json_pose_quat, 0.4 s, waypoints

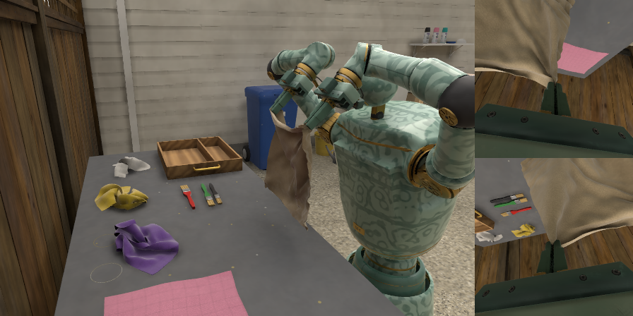R 447 -101 364, 69 1 -73, 0 100 1, 3. L 445 102 365, 69 0 -72, 1 100 1, 2. Base. Camera 886 816 563, -31 -89 -33, -94 33 0
{"right": {"position": [0.447, -0.101, 0.364], "rotation": [0.369, 0.001, 0.930, 0.004], "gripper": 0.003}, "left": {"position": [0.445, 0.102, 0.365], "rotation": [0.375, 0.007, 0.927, 0.001], "gripper": 0.002}, "base": [0.000, 0.000, 0.000]}

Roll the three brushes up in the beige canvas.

{"right": {"position": [0.443, -0.102, 0.370], "rotation": [0.376, -0.001, 0.927, 0.000], "gripper": 0.004}, "left": {"position": [0.442, 0.101, 0.372], "rotation": [0.382, 0.007, 0.924, 0.002], "gripper": 0.003}}
